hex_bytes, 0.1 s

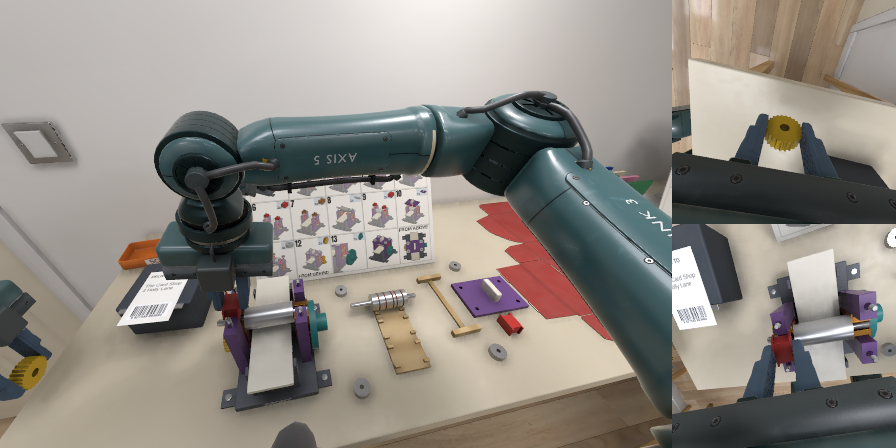R -144 279 220, -15 99 6, 97 14 19, 21. L -422 354 159, 0 100 1, -19 -1 98, 37. Base. Head -8 35. Camera 1305, 0 57 82, 100 0 0

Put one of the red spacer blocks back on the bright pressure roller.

8117F881275C7A87FEFF4800800800800800800FF3800800800800800
